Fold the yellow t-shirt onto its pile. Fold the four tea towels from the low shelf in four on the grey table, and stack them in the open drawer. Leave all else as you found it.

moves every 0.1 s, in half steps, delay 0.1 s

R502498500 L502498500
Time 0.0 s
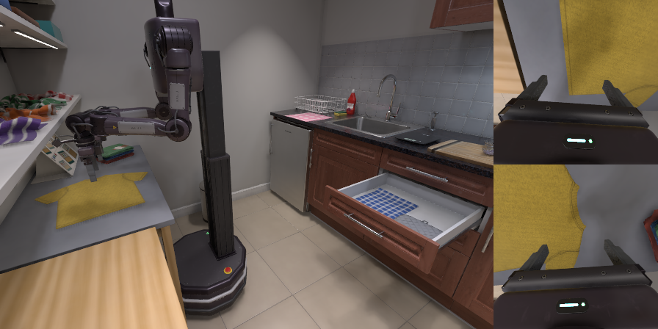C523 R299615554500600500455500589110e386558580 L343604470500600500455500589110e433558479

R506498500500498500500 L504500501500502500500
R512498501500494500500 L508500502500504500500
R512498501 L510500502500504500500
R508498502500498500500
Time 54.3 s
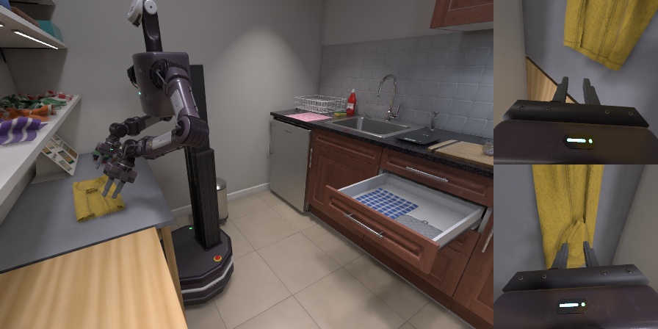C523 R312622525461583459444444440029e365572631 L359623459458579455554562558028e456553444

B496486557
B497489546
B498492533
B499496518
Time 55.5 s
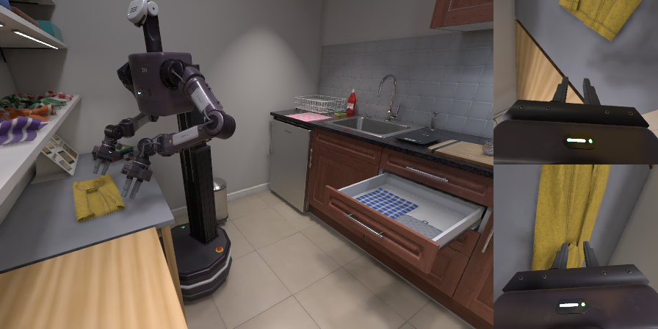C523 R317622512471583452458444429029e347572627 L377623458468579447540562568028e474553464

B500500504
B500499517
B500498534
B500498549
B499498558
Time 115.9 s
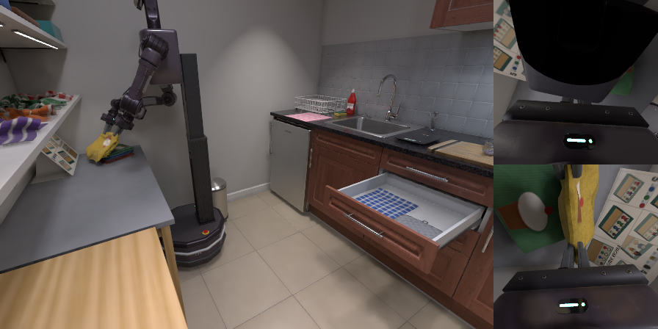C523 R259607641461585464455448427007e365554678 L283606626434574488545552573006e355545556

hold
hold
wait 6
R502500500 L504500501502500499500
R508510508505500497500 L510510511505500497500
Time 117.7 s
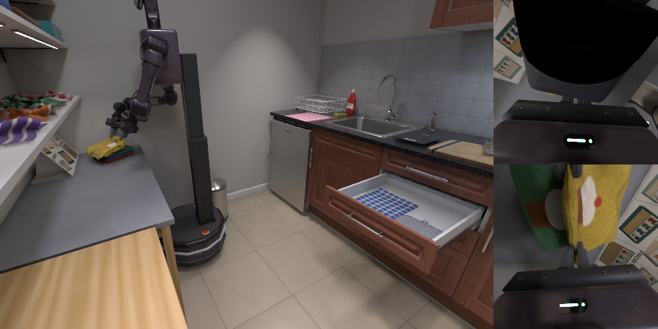C523 R264617649468591474452461421007e366554684 L288616634439580497548539579006e364550562

R515524520507502496500 L518526519508500494500
R515524520509500496500 L515524520507500496500
R514524518507500496500 L514524518507500496500
R511520513505500495500 L511518513505500497500
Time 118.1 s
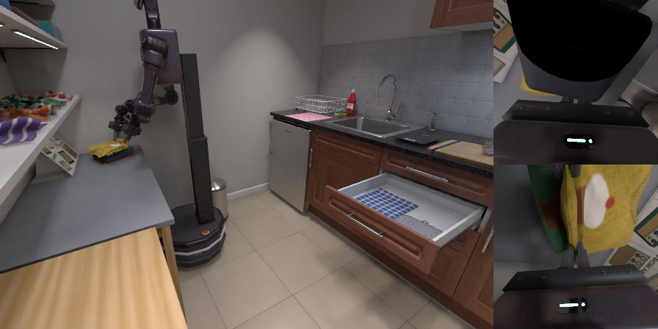C523 R267623654471594480451467419007e367553687 L291622639443582502549533581006e367552566

R508512508505500497500 L510512511504500499500
R505504503 L507506504502500499500
hold
hold
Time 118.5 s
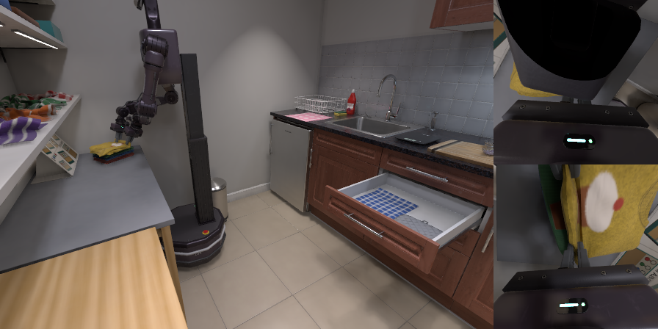C523 R269626656473595483450471419007e366553689 L293625642444583504549530582007e369552568

hold
hold
R503500503500500502500 L504500501500500500500
R505498505498500501500 L505498503498500501500
R507498506498500501500 L507498506497500503500
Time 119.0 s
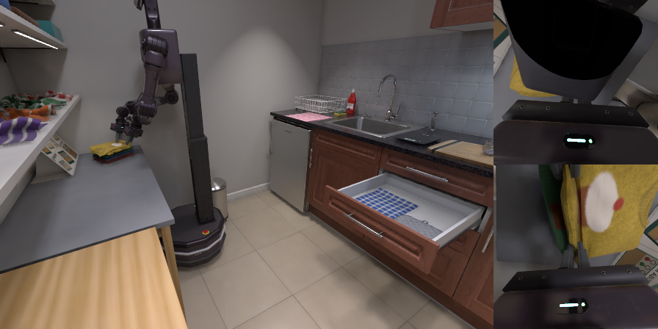C523 R269626656472594482450470419007e367552689 L293625642444583504550530582007e369552568

R507498506497500503500 L505498505498500501500
L503498503
R502498500500500500503 L504498501500500500503
hold
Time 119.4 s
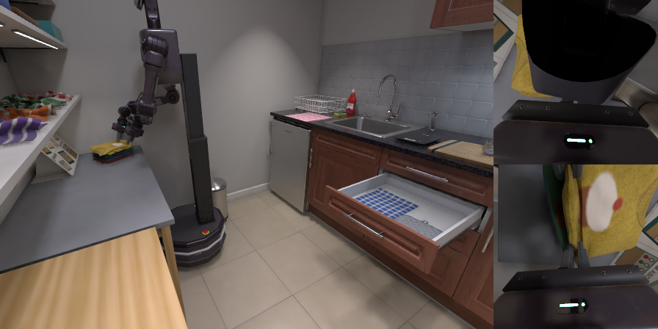C523 R270626658471594480451467419007e368552689 L293625643443582502549532581007e368552569

R502498499500500500512 L502498499500500500512
R504496501 L504498501
R503496503500500500519 L503496503500500500519
R505496503 L505496503502500500500
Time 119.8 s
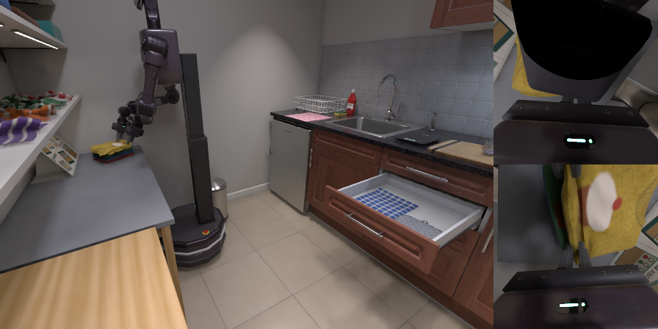C523 R270626658471593480451467419017e369552689 L293625643443582502549533581007e367552569

R507494506502500499506 L507496506502500500525
R508492508 L510494511502500499500
R511490513502500499504 L513490516502500499529
R515488516502500499500 L513486516504500499500
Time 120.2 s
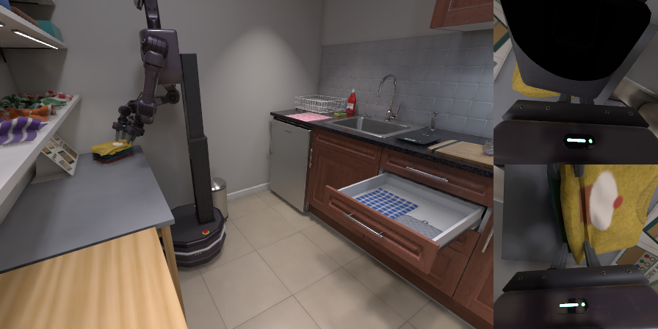C523 R271625659472594481451468419032e369552690 L294624645443582502549532581020e368552570

R513482516505500497503 L513482516505500497504
R513474516507500496500e506500491 L513474514505500495500
R511468513507500496500e506502485 L511468513507500496500
R510466509510500494500e500504485 L510466509510500494500
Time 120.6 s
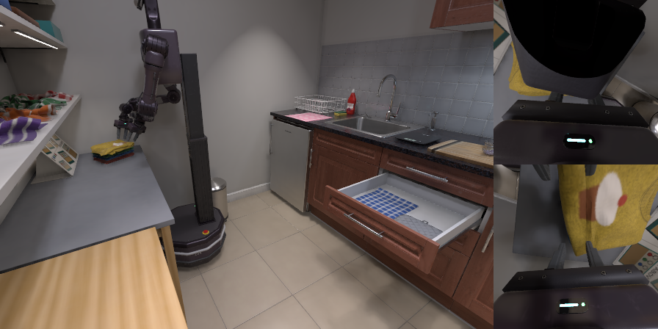C523 R273621663474595484450472418039e371551689 L297620649445583505550528582039e368552570

R507464506512500495500 L507464506512500493500
R503464503510500494500 L501464502512500495500
R502468500510500494500 L502468499510500494500
R501474496508500494500 L502476499507500496500
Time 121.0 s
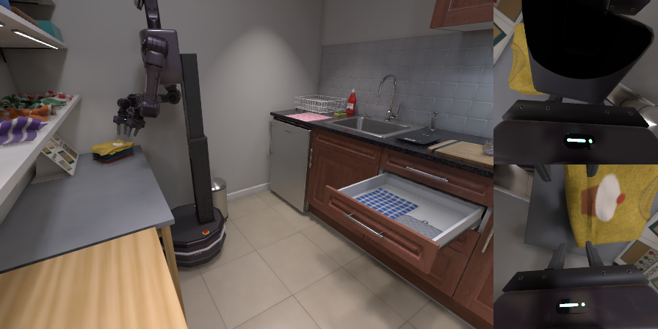C523 R274613665478597491449481416039e371552685 L298612650449585512551519584039e372553568

R501482496505500495500 L500482498505500497500
R500490498
hold
hold
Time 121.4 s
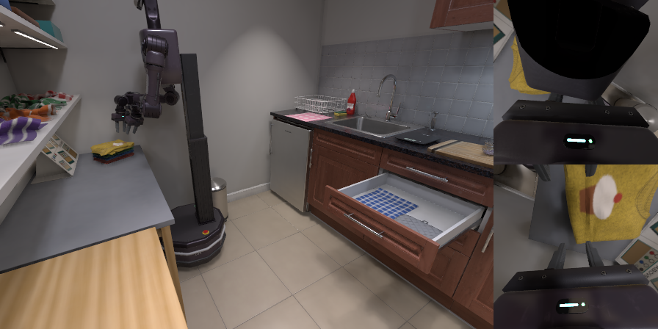C523 R274610664481598495448486416039e369553681 L298608650451586516552514585039e374554567

hold
L502498499 B500501500
B497508503
B492522508
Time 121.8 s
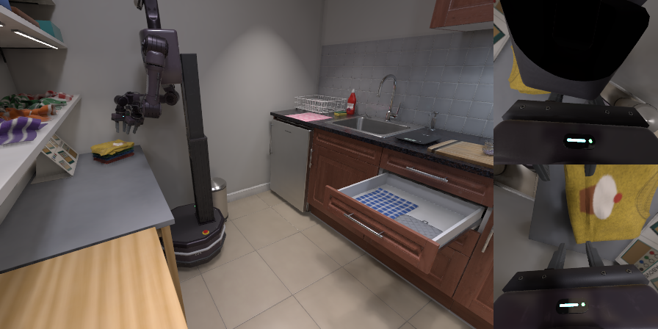C523 R274610664481598495448486416039e369553681 L298609650451586515551514585039e374554567

B486536514
B482545517
B481548518
B483545516
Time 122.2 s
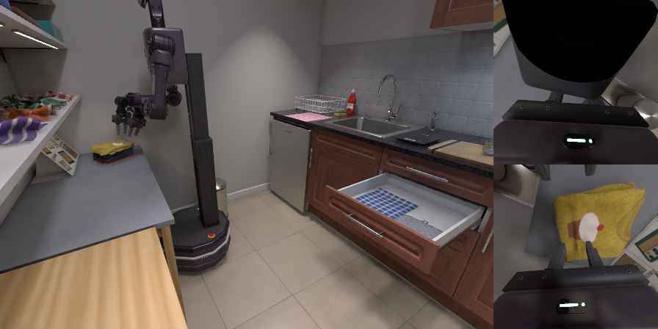C523 R285609646481598495452486413039e378553670 L309608632450586513548514587039e387554555

B487535513
B492521508
B497508503
B497506501
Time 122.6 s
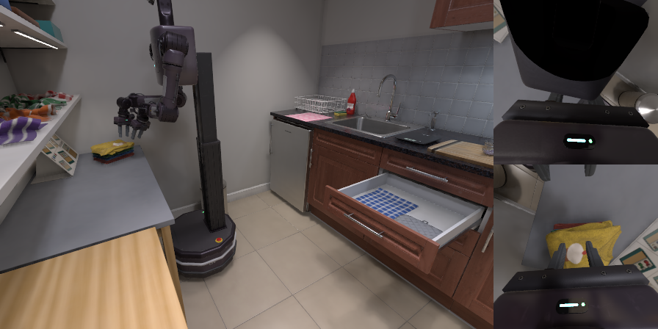C523 R295609631481598494455486412039e387553656 L320608618450585512545514588039e401554543

B493514501
B488526502
B483537503
B479545503
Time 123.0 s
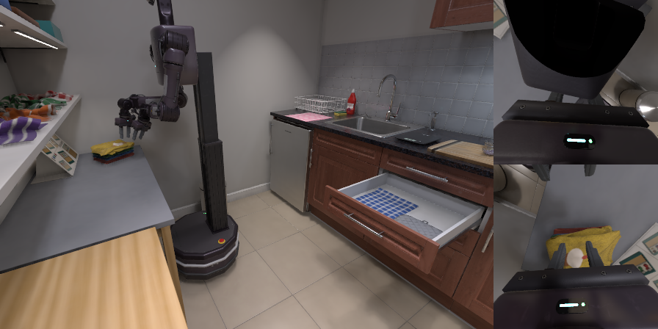C523 R299610627482598493455486412039e392553652 L324609615450586511544514589039e407554539

B476551504
B474555504
B473557504
B473557504
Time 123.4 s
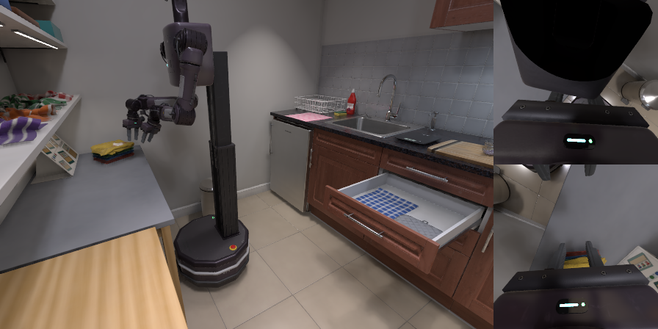C523 R321609609481598494457486411039e411553637 L346608596450586511543514589039e427554523

B474556504
B475554504
B477549504
B480543504
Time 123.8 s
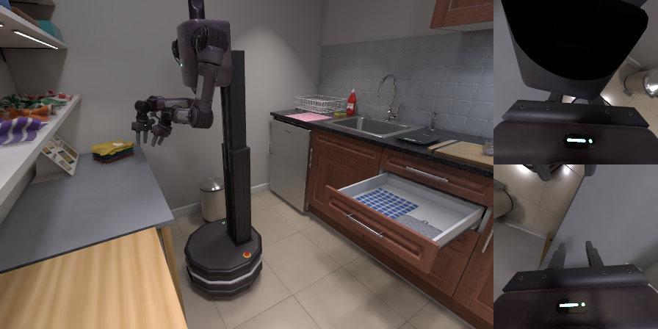C523 R342609590481598493458486410039e432553619 L368608578449586510542514590039e450554506

B483535503
B487527502
B492517501
hold
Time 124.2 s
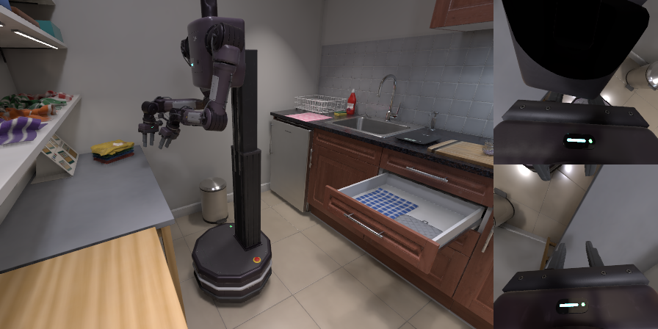C523 R355609579481598493459486410039e446553608 L381608568449586510541514590039e465554496

hold
hold
hold
hold
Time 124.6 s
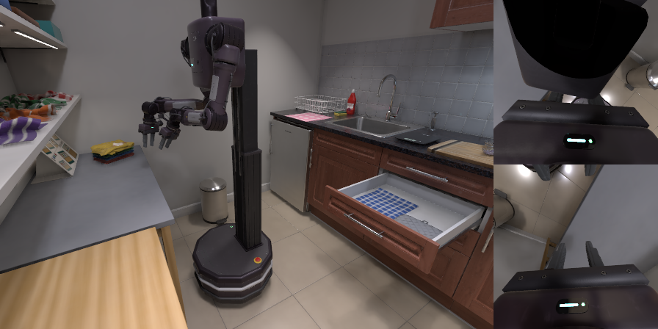C523 R355610580482598493458486410039e447553607 L380609568450586510541514590039e466554495

hold
hold
hold
hold
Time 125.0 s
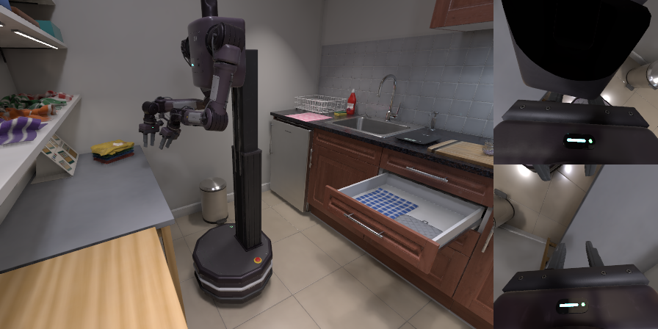C523 R356609579481598493459486410039e448553607 L381608568449586510541514590039e466554494

R495496497498504501500 L499496489500498500500
R489492493495510503500 L500490477502496500500
R482490489495514503500 L499486465504492501500
R477488484493518504500 L497482456503490503500
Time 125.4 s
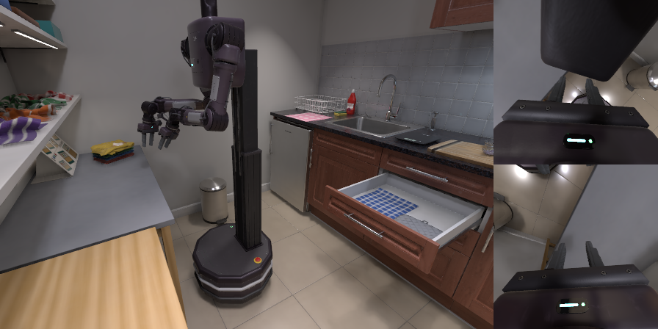C523 R353609579480598492454483413039e447554606 L380607565449586509539513591039e467554493

R471484482491522504500 L492478449503490503500
R467480483490524506500 L489474444504488501500
R465478483490526506500 L490474442504488501500
R465476483488526505500 L488472441503488503500
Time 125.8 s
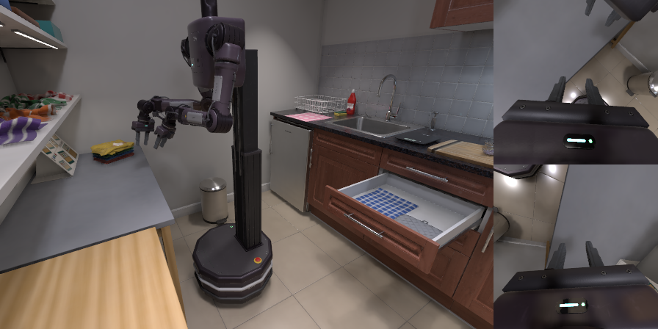C523 R346605575475596489441476423039e444555603 L378602553447585508531511594039e471554487

R467476483488526507500 L490472442504486501500
R469474484488526507500 L490472442504486501500
R469472486490524506500 L489470444503488503500
R469470484490524506500 L489468444503488503500
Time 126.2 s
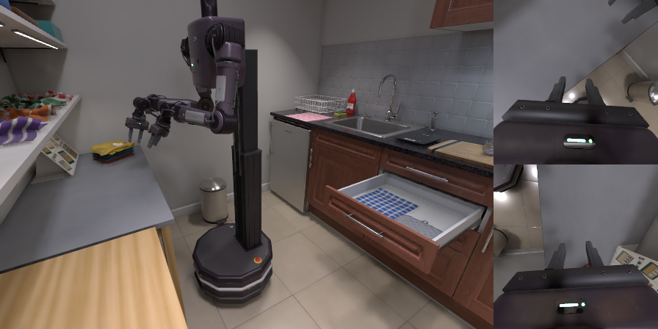C523 R338600571469594486428467439039e441555601 L375596540446584505521508597039e476554483

R469470484488526505500 L489468446504486501500
R470470486488526505500 L487468445504486501500
R470468486490526508500 L487468445503488503500
R470466486490526508500 L489466448503488503500
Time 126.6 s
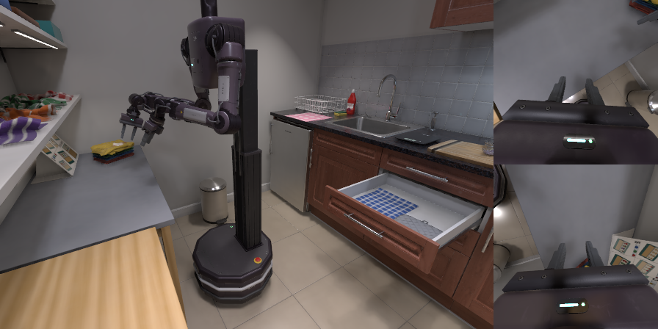C523 R331594568462591485419459458039e437556599 L372589527444583502511505599039e479554481

R472466487488526505500 L486464449504486501500
R474466487488526505497 L486464449504486501497
R474466487488526505500 L486464449503486503500
R474466487488526505500 L486464451503488503500
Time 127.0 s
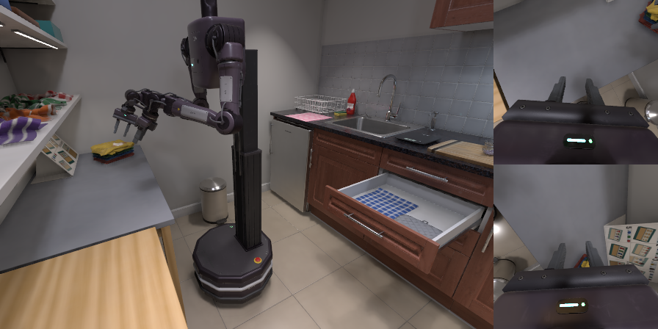C523 R324587565455588486414453479039e433556601 L369582516443582499501502600039e482555483

R477462486486526505500 L486464451503488503500
R481460485483526502500 L486460451503486503500
R486456476480526499500 L486456451501486504500
R490450467476526498500 L486452451499488506500
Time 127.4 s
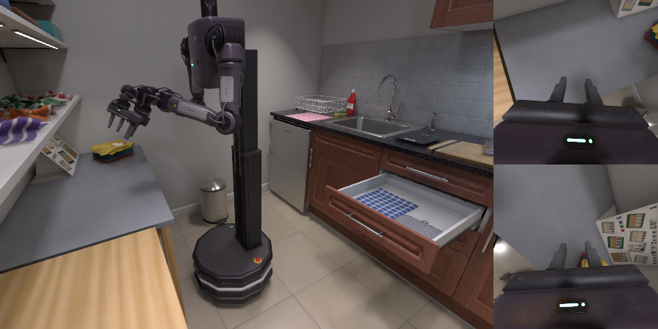C523 R319578562451586485413451503036e428556600 L365573505442581495491500600036e481555485

R499442456474526496500 L488446450499488506500
R505438450474526496500 L489442448500486506500
R508434442474526496500 L490440450500486506500
R512432437474526496500 L489438452499488504500
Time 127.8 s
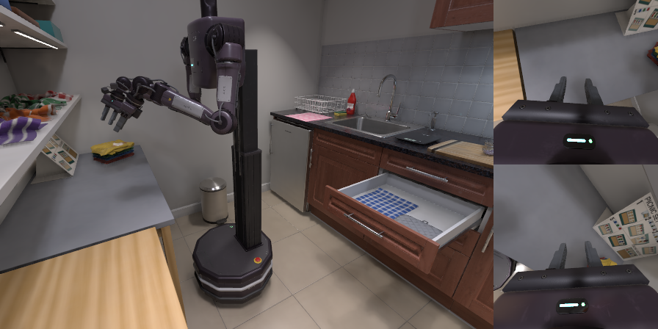C523 R318566551450584478415457530036e425556592 L362561493439579489481499598036e477554483

R512430435474526498500 L488436451499488504500
R513430433474526498500 L487438453499486506500
R513432431474524496500 L487440455499486506500
R513434431474524496500 L485442455499488506500
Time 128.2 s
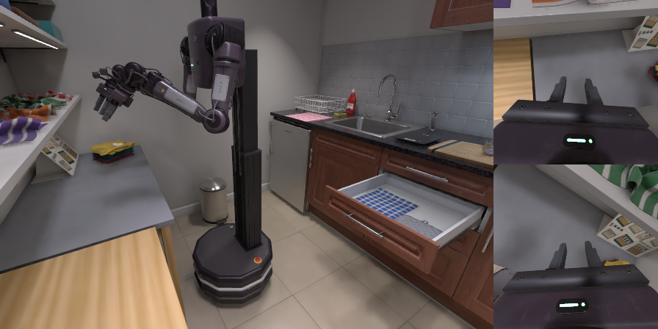C523 R321550536447580472423468554036e417555591 L359547483438576482472499596036e470552479

R513438433474526496500 L482446456500488506500
R507442438474526496500 L482452458501486504500
R504450443474526496500 L479456462499486506500
R499456448474526498500 L476462465499488506500
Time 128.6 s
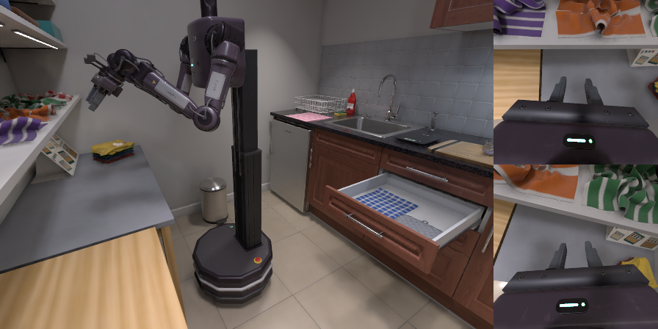C523 R322537522444576468435483574036e405551590 L354536473437574476462498593036e462549475

R492466457474526498500 L473472468499488506500
R487476464474524496500 L469480469499488506500
R478488472480518497500 L464488472501490504500
R471496476490510499500 L461496476
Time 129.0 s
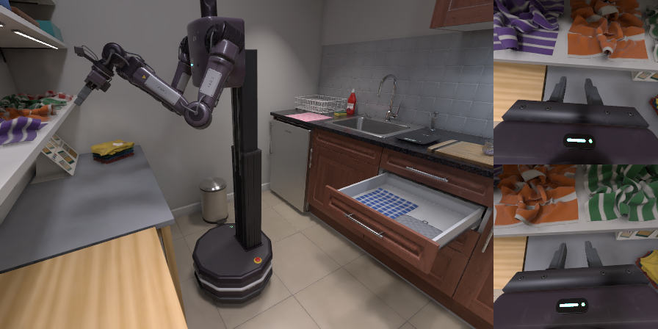C523 R320531512440572465450501587036e397548587 L347531465437571470454497589036e455545471

R462502478496504499500 L460502478500498502500
R458504479498500500500 L458506479
R460506478 L460508478
R464508480 L466510481
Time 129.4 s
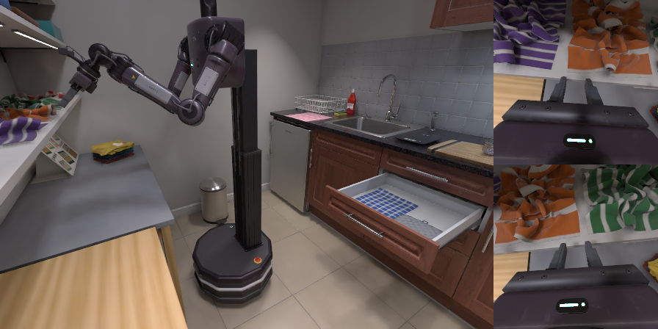C523 R310532507439571464453504588036e395545580 L337532459437571469452496588036e448543473

R469508484 L471508484
R474508487 L476506490
R482506491 L484506492
R487506495 L487504495
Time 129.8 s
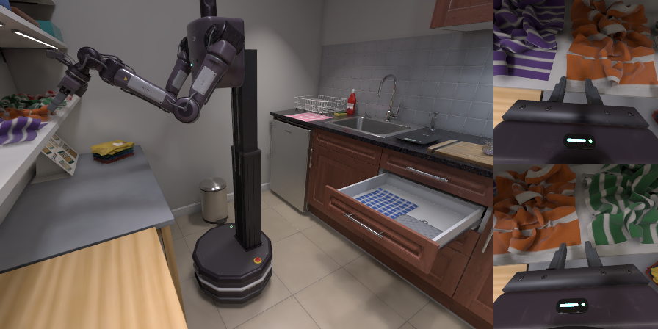C523 R303534503440571464452504588036e394543574 L331534456437571469453496588036e444541476

R495502497 L495502497
R500498500
hold
hold
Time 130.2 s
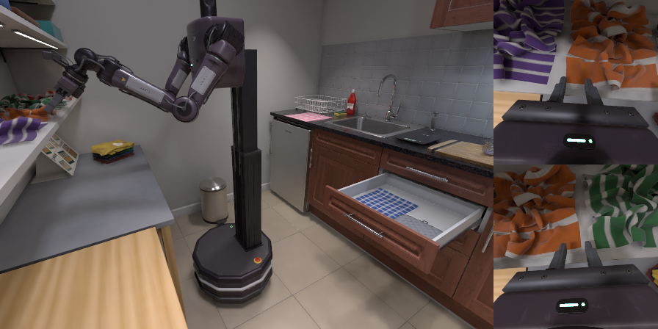C523 R301535502439571464452504588036e394542573 L329535455436571469453496588036e443540476

R497502495 L497502495
R490506489 L490506491
R488508489 L488510489
R492510492 L492510490
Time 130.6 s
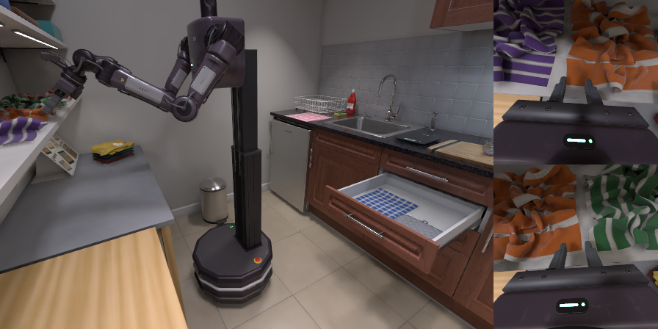C523 R300536501439571464452504588036e393541572 L327536454437571469453496588036e442540477

R495510495 L495510495
R497510497 L497510497
R498510500 L499510498
R498512500e505498487 L498512500
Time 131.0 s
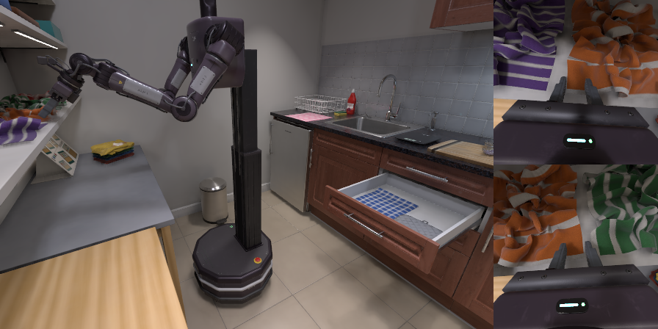C523 R298539499439571464452504588036e393541571 L326539452436571469453496588036e442540478

R498512500 L500512500
R500510500 L500510498
R502506500 L502506499
R504504501 L504504501
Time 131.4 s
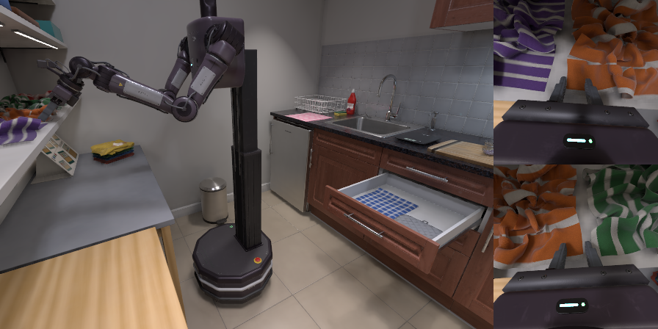C523 R297542499439571464452504588036e394541570 L325541452436570469453496588036e442540478

hold
L502506500
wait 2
R502502499500500500495 L501504502500500498495
R504502499500500500490 L501506502500500498490
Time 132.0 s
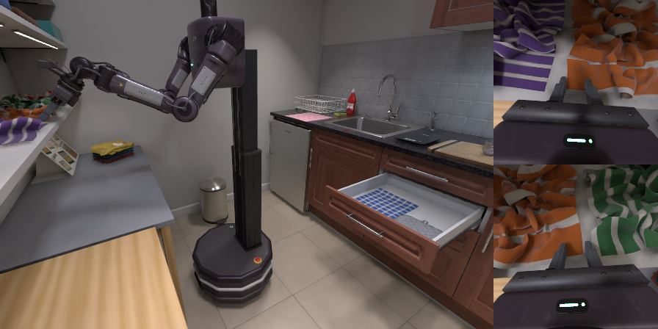C523 R297542499439570464452504588036e395541570 L325541452436570468453496588036e442540478

R505502497 L501506504
R505502497500500498485 L501506504502500499490
R502504499 L499504504502500499490
R502504499500500498495 L499506504500500498490
